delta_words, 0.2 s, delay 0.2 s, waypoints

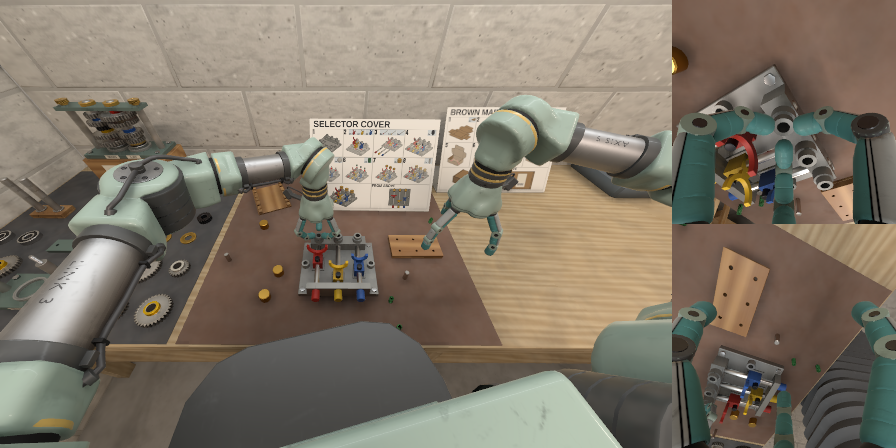R 268 386 336, 0 100 0, -11 0 -99, 137, tips 0 -77 147, 67 39 147, -66 38 147. L -50 488 421, 0 100 -1, 0 1 100, 21, tips 0 18 132, 16 -9 133, -16 -9 133. Base. Head -12 46. Camera 1376, 0 72 69, 100 0 0

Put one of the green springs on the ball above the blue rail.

R right 26 down 22 away 96 close 33t500513500i483490500m517490500 L left 43 up 48 near 29 ccw 5 open 2t500501500i500500500m499499500 B500500500
